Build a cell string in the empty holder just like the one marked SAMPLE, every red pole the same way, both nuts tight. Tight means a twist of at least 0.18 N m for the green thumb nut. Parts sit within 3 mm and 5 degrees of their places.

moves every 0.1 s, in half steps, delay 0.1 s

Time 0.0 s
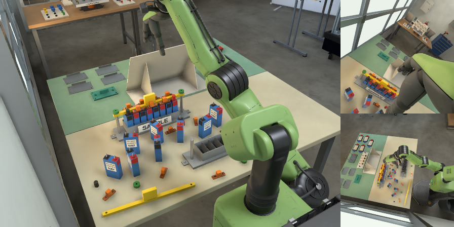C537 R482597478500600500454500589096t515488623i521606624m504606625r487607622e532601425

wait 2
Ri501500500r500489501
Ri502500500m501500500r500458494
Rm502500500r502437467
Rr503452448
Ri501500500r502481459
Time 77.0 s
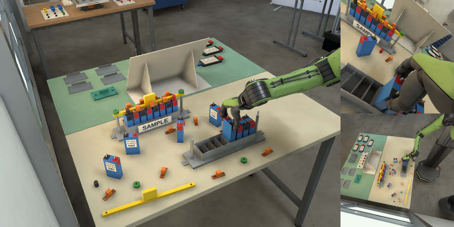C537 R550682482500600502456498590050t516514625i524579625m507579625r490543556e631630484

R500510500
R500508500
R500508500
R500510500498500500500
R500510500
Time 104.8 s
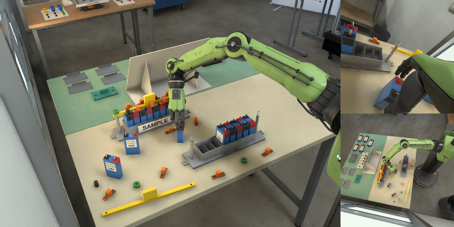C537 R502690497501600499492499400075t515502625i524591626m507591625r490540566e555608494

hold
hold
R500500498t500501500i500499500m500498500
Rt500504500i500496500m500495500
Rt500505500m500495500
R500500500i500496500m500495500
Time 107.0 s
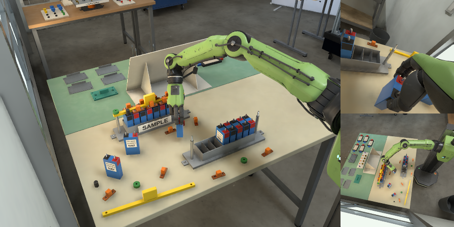C537 R501685498502600498492498400050t515515624i524580625m506580625r490540559e555607493

hold
hold
R502496498r500501499
R502488498e500490500
R500476500e500478500
R500464500r500501499e500466500
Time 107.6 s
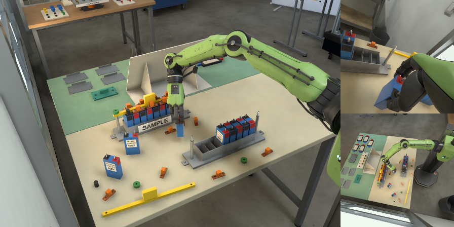C537 R501684498503600497492497400050t515515624i524580625m506580625r490542557e555606493

R502456498e500460500
R502448498e500454498
R502440498e498452498
R500442498e498452498
R502452498e500456500
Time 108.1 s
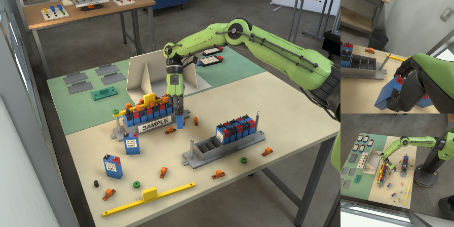C537 R501672498503600497492497400050t515515624i524580625m506580625r490543556e555595493

R502452500e500456500
R502452500e500456500
R502452498e500456500
R502454498e500456500
R502450498e500456500
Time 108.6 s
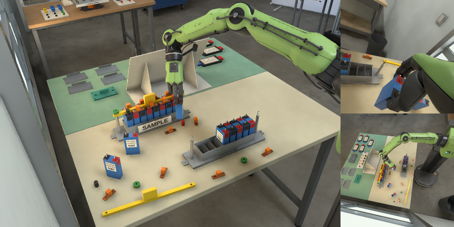C537 R501659498503600497492497400050t515515624i524580625m506580625r490543556e555583493

R502450500e500454500
R502452500e500456500
R502452498e500456500
R502450498e500454500
R502452498e500454500
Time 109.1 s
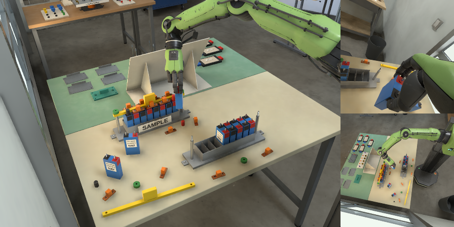C537 R501647498503600497492497400050t515515624i524580625m506580625r490543556e555570493

R502452498e500456500
R502452498e500456500
R502452498e500456500
R502458498e500456500
R502468498e500462500
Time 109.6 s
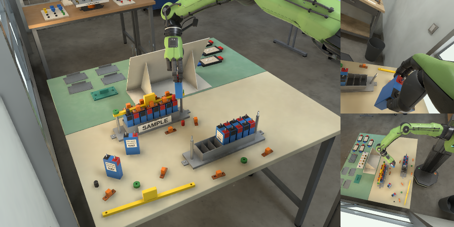C537 R501634498503600497492497400050t515515624i524580625m506580625r490543556e555558493

R502478500e500478500
hold
hold
hold
hold
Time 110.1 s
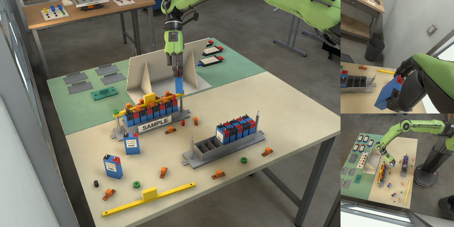C537 R501630498503600497492497400050t515515624i524580625m506580625r490543556e555553493

hold
R495506490500510502500
R491516485500520502500
R488526479498528504500
R484532473499534506500
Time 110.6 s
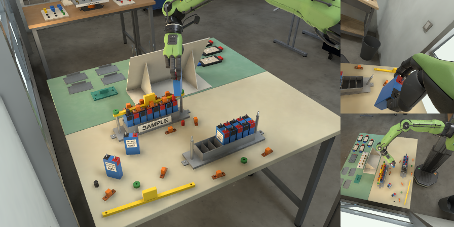C537 R500633496502600497482497402050t515515624i524580625m506580625r490543556e556552494

R481534472497538506500
R481532470497538506500
R481534470497538506500
R483532469499538506500
R485530471499538506500
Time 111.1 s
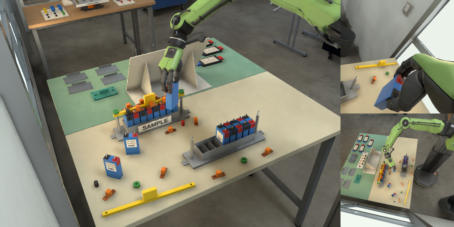C537 R495643488495600495450493414050t515515624i524579625m506580625r490543556e562554499

R487530471497536508500
R487528471497536508500
R491526473497538506500
R493522472497538506500
R497520470499538508500
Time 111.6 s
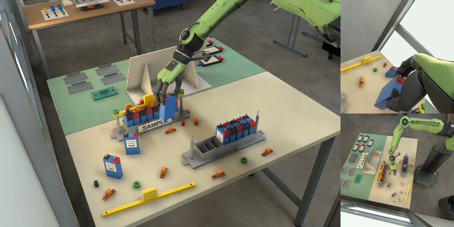C537 R491651481488599495424488436050t515515624i524579625m506580625r490543556e568558503

R501516472499538508500
R506512473499536508500
R510506475499536508500
R514504475499538508500
R516500476499538508500
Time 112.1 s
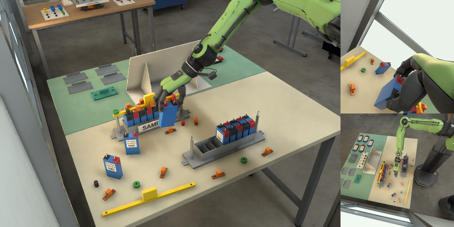C537 R492654474480598499408481466050t515515624i524579625m506580625r490543556e573563506

R522498480497536508500
R527496484497536508500
R533496487497536506500
R539496492499536506500
R544498494498538504500
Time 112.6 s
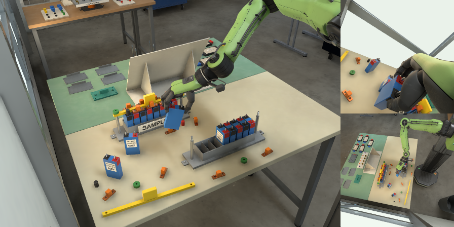C537 R499654470474597505403474500050t515515624i524579625m506580625r490543556e579570508

R548498498496538502500e531544505
R550498499496536502500e539554505
R550498501496538502500e544560500
R551498503496538502500e540560496
R549498504496538500500e539560492
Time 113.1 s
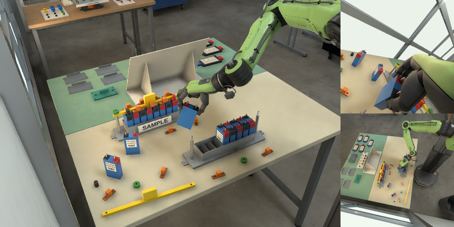C537 R512654470474596510410472534050t515515624i524579625m506580625r490543556e589584510

R549498504496536498500
R549498504494536499500
R547498504494538499500
R546500502494538497500
R544500500494536497500
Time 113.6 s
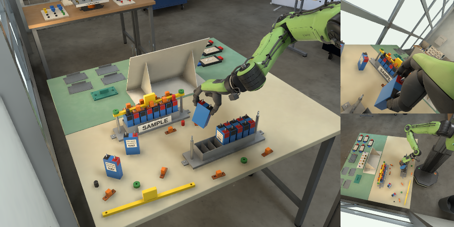C537 R525654471479597513428476565050t515515624i524579625m506580625r490543556e599599507

R542498502495536494500
R540498502495536494500
R534498501496532496500
R526496502498524498500
R514496501500512498500
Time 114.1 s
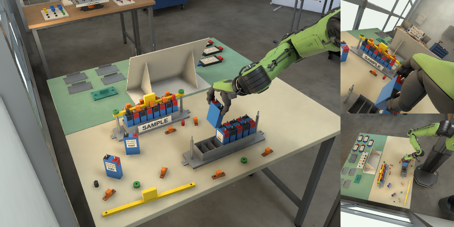C537 R536654472487598514451482585050t515515624i524579625m506580625r490543556e604613499

R504498500500504500500
R500498500
hold
R500502500500500498500
R498528502497504494500
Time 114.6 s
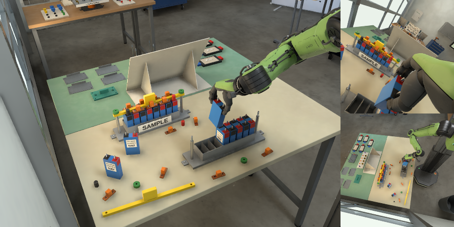C537 R537654472488598514454482587050t515515624i524579625m506580625r490543556e604615498

R494558505493508489500
R493584509491508487500
R493594509489504489500
R497576508489502493500
R500550504494500497500
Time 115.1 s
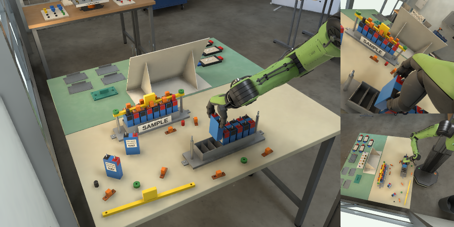C537 R536674474499600507457493590050t515515624i524579625m506580625r490543556e608624491

R502522502
hold
R500498498
hold
hold
hold
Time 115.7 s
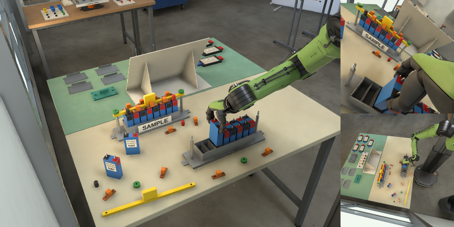C537 R536678474500600505457496590050t515515624i524579625m506580625r490543556e610626489

hold
R502496498
hold
R502498498500500500500
hold
R500498498
R500500498
R500506498498500500500
R500508500
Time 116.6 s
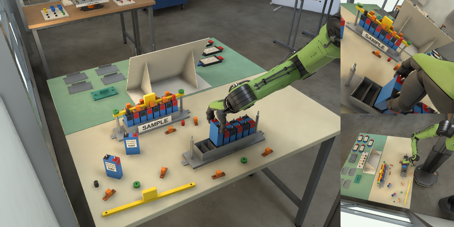C537 R536678474500600504457496590050t515515624i524579625m506580625r490543556e610626489

R502510500
R502510500498500500500
R500510500
R500508500
R500508500498500500500
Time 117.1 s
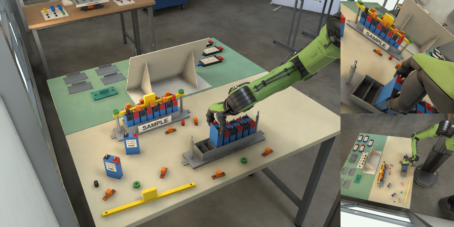C537 R536681474500600503457497590050t515515624i524579625m506580625r490543556e611626489

R500510500
R500510500
R500510500498500498500
R500510500
R500510500
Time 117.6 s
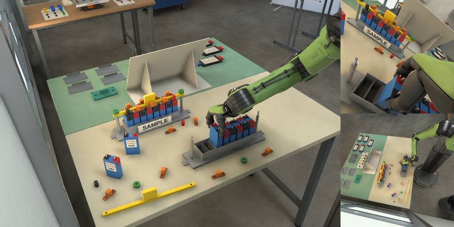C537 R536684475500600501457499590050t515515624i524579625m506580625r490543556e611627488

R500508500t504532492i498482497m499485496
R500508500498500500500
R500510500
R500510500
R500510500498500500500
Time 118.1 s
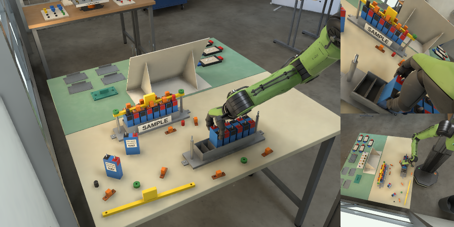C537 R536687475500600500457500590050t516515625i524579625m506580625r490543556e612628487

R500508500
R500506500
R500502500500500498500
hold
hold
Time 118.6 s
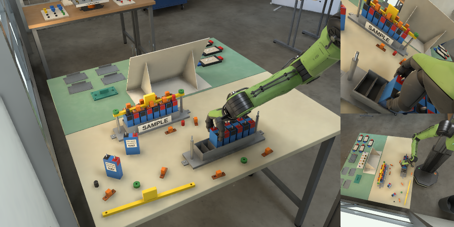C537 R536689475501600499456501590050t516515625i523579625m506580625r490543556e612629486

R500498500500500500500
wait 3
R500500500t502528494i499484498m500487497
Rt501512498i500493499m500495499
Rt500499500i500501500m500501500
Rt500498500i500502500m500502500
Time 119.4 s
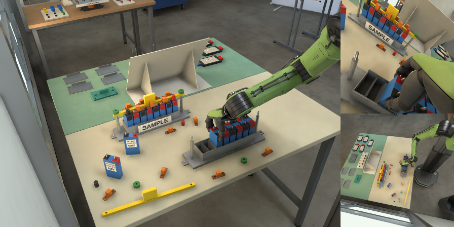C537 R536689475501600499456501590051t516514624i524580625m506580625r490543556e612628486

Rt500498500i500503500m500503500
Rt500497500i500504500m500504500
Rt500489499i500509500m500510500r500499504
Rt500490500i500508500r500498506
Rt500494500m500505500r500498507
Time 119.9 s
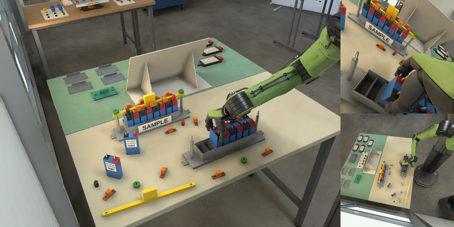C537 R536689475501600499456501590069t516505624i524588626m506589625r490542558e612629486

Rr500499505
Rr500500504
R500494498r500500502
R500482498502500502500
R500460498506500503500
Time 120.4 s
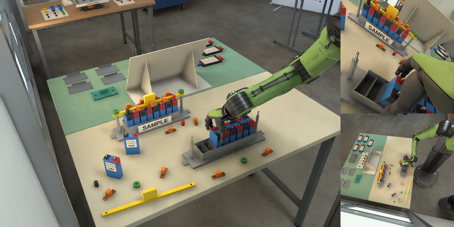C537 R535688475501600500457501590075t516501624i524591625m506591625r490541565e612628486

R500442498508500503500t499501500
R485434487508494501500
R464434475506484501500
R444456463502476500500
R432482456498470498500
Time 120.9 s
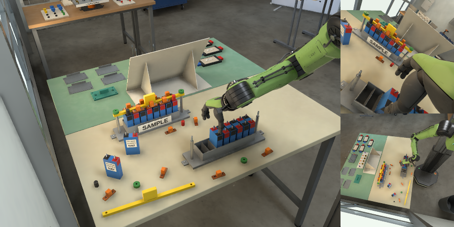C537 R530673472498600506450494586074t515502624i524591625m506591625r490540566e607626489

R427496452496466496500
R427498448496464498500
R427500446496464498500
R427500446496466500500
R424500443498466500500
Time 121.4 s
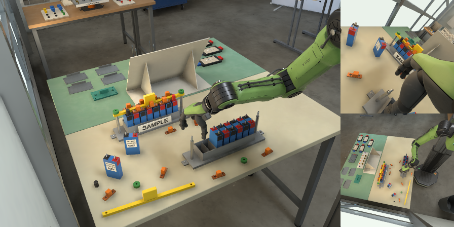C537 R511672458500600502425499566074t515502624i524591625m506591625r490540566e597635477

R424500441498466500500
R426500438500466500500
R426500436500464500500
R426500434502464502500
R428500434502466502500
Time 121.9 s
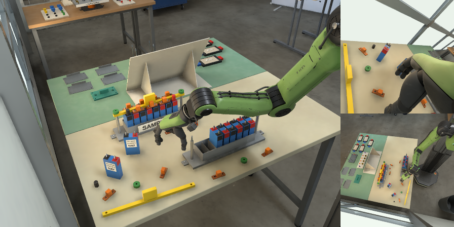C537 R491672441500600501408500539074t515502624i524591625m506591625r490540566e583642459

R436500442502472502500
R449498452502478502500
R471498470502486502500
R491500489
R500500498
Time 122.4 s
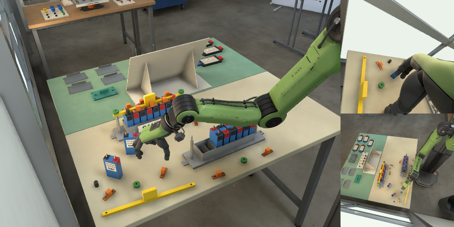C537 R478672429499600503402499519074t515502624i524591625m506591625r490540566e571641445

R502500500500500500500
hold
hold
B506500497
B518500491
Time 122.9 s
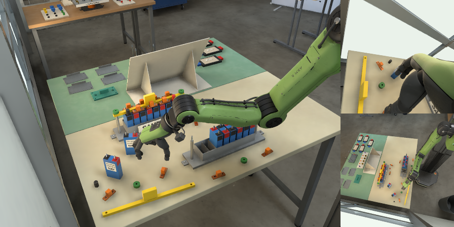C537 R478672429499600503402499518074t515502624i524591625m506591625r490540566e571641445

B532500484
B544499477
R490506499 B554499472
B559498470
B561498470
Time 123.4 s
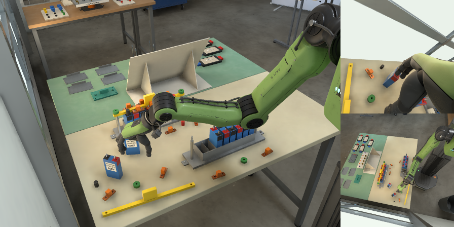C537 R460672436499600503403499526074t515502624i524591625m506591625r490540566e557641444

B558498471
B551499476
B540499481
B527500487
B513500493
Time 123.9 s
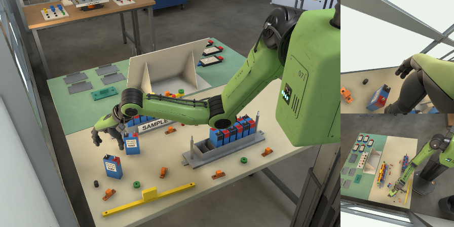C537 R438673447500600503406499535074t515502624i524591625m506591625r490540566e535641446

R508494499
hold
hold
hold
hold
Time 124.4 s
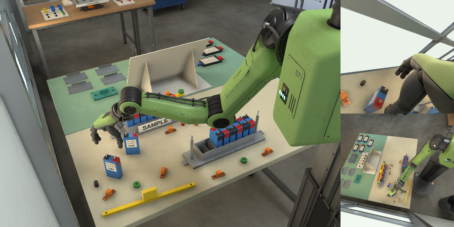C537 R438672447500600503407499535074t515502624i524591625m506591625r490540566e532641446

hold
hold
R502520498498500500500
R502544496
R501562494496498500500
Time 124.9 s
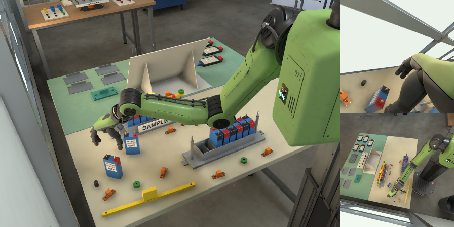C537 R438675447500600502407499535074t515502624i524591625m506591625r490540566e532641446

R502568496
R502560498498498500500
R500546500
R500530500498500500500
R500520500
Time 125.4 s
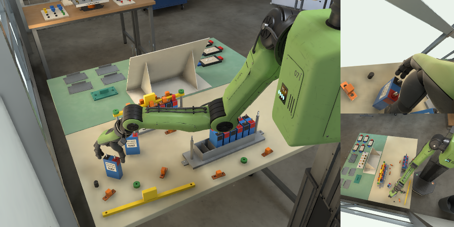C537 R438690446500600500406500534074t515502624i524591625m506591625r490540566e535643444

R500510500
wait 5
R500500502
hold
hold
hold
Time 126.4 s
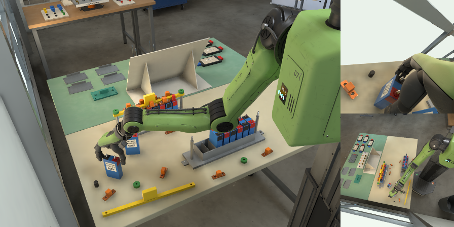C537 R438692447500600499406500534074t515502624i524591625m506591625r490540566e535643443

Rt500505500i500495500m500495500
hold
Rt500505500i500495500m500495500
Rt500505500i500495500m500495500
Rt500505500i500495500m500495500
Rt500504500i500495500m500495500
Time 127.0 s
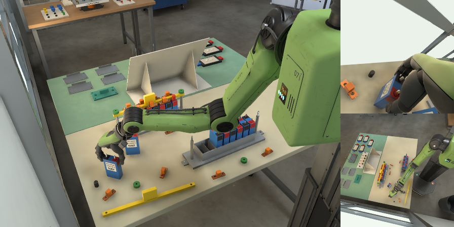C537 R438692447500600499406500534060t515509624i524584625m506584625r490540566e535643443

Rt500504500i500499500m500499500
Rt500504500i500501500m500501500
Rt501500500i500499500m500499500
Rt501511499i500493499m500494499r500500499
Rt502523496i499487498m500488497r500500497
Rt502532493i499484498m500485497
Rm500486497r500500497
Rt502532492i499483497m500484496r500500497
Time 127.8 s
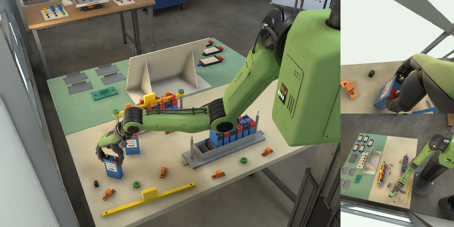C537 R438692447500600499406500534050t515514624i524580625m506580625r490541563e535643443

R500494500i498483497
R500482498r500500497
R500460498502500500500
R500438498m499484496r500501497
R500414496504502502500
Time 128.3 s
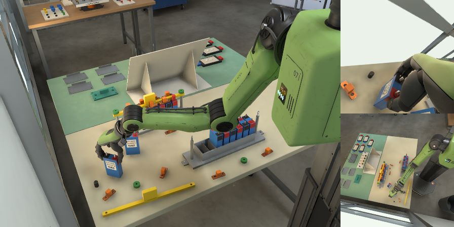C537 R438688447500600500406500534050t515515624i524580625m507580625r490541559e535643444

R499396494
R500388496504502500500r500501499
R504390500504504498500
R525406510502510500500
R559440529500522502500
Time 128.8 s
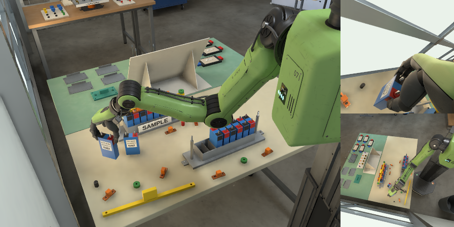C537 R438662446500600503407499536050t515515624i523580625m506580625r490542556e530640446

R584472545500530502500
R597488551500534504500
R601496551500536504500
R601500547502536504500
R599500545502536504500
